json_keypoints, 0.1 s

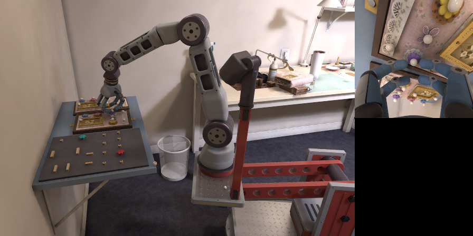R 833 -105 854, 21 -16 -97, 65 76 1, 21, tips 19 -19 131, 18 18 131, -18 16 130, -18 -16 130. Base. Camera 387 1019 1382, 9 -89 -44, -99 -11 0
{"arm": {"points": [808.1, -86.0, 969.6, 819.4, -120.3, 853.4, 846.0, -89.1, 854.0], "thumb": [18.7, -18.7, 130.5], "index": [18.4, 18.3, 131.0], "middle": [-18.4, 15.9, 129.8], "ring": [-18.4, -15.6, 129.6]}, "base": [0.0, 0.0, 0.000]}

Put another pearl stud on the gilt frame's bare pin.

{"arm": {"points": [807.4, -85.0, 981.2, 818.6, -119.6, 865.0, 845.6, -87.9, 865.6], "thumb": [18.8, -18.7, 130.0], "index": [18.4, 18.2, 130.6], "middle": [-18.4, 17.0, 129.9], "ring": [-18.4, -16.9, 129.8]}, "base": [0.2, 0.1, 0.000]}
